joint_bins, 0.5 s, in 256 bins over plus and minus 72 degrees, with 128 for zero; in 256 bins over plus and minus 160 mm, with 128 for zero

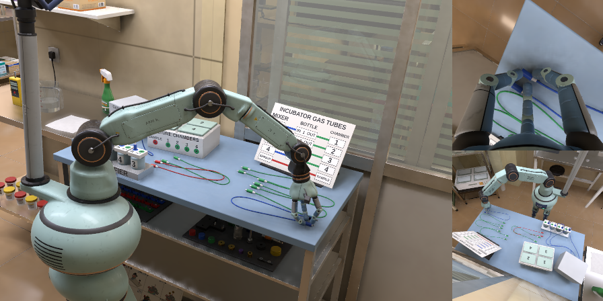R joints 53 59 65 -8 41 -138, 380 -582 23, 0 -26 -97, 0 97 -26, 20, tips 0 -18 147, 15 9 146, -15 9 146. Torso joints 314. Base. Camera -963 -968 897, 80 43 -42, 49 -87 5

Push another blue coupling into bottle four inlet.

128 129 127 128 128 128 36 128 128 128 128 128 128 128 128 128 128 128 128 128
